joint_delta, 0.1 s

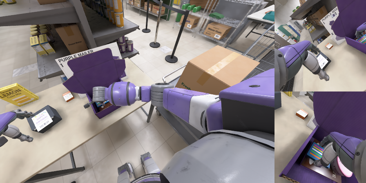R joints 58 9 -77 77 15 -65 62, 491 75 849, 0 0 -100, 98 20 0, 55, tips 15 11 124, 21 81 125, 4 81 125, -13 80 122. L joints 50 97 -65 136 27 -46 76, 363 340 1020, 14 2 -99, -99 -9 -14, 92, tips 15 7 124, 21 -100 125, 4 -100 125, -12 -101 122. Torso joints 523. Base. Camera 91 -29 1409, 54 -23 -81, -39 -92 0

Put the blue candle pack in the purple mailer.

R498500500499498502502502t500498500i500501500m500501500r500502500 Lt500501500i500500500m500500500r500500500
